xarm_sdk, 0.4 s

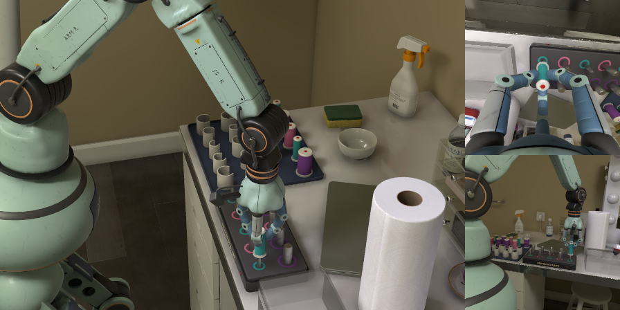R 374 -269 121, -1 0 -100, 40 92 0, 15, tips 0 -15 146, 14 8 146, -14 8 146. Base. Camera 88 -1325 1101, 17 79 -58, 98 -22 0
arm.set_servo_cartesian([374.5, -269.1, 120.5, 180.0, -0.3, 156.6])
arm.set_gripper_position(90)
arm.move_thumb(0.0, -14.9, 146.2)
arm.move_index(13.5, 8.0, 146.4)
arm.move_middle(-13.6, 8.1, 146.2)
base.move(0.0, 0.0, 0.0)

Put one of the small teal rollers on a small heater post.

arm.set_servo_cartesian([374.5, -268.9, 88.0, 180.0, -0.3, 156.6])
arm.set_gripper_position(3)
arm.move_thumb(0.0, -4.2, 140.9)
arm.move_index(-0.2, 0.1, 138.5)
arm.move_middle(0.0, 1.0, 139.0)
base.move(-0.1, 0.0, 0.0)
